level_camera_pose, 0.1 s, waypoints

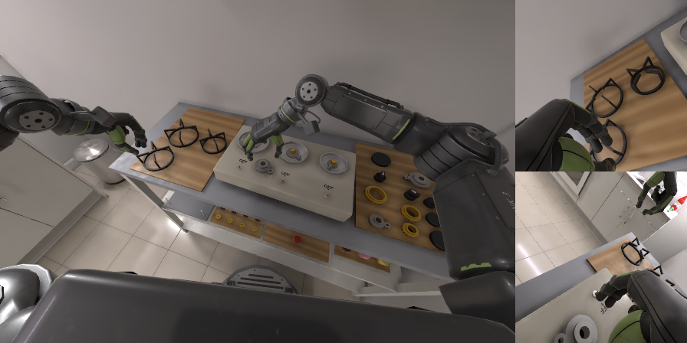R 20 400 360, -1 100 -1, -100 -1 -5, 67, tips 15 6 125, 24 88 125, 6 88 125, -10 40 66, -22 39 60. L -338 348 342, 0 100 0, -10 0 -100, 13, tips 15 -33 124, 24 -61 125, 6 -61 125, -10 -40 66, -21 -39 59. Base. Camera 543, 0 80 59, 100 0 0
R505600340499600499400499495067t500500500i500500500m500500500r500500500l500500500 L416587335500600500490500400013t500500500i500500500m500500500r500500500l500500500 B500500500

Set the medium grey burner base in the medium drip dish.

R505606341499600499400499496068t500499499i500501500l501500500 L416587336r500500499l501500499
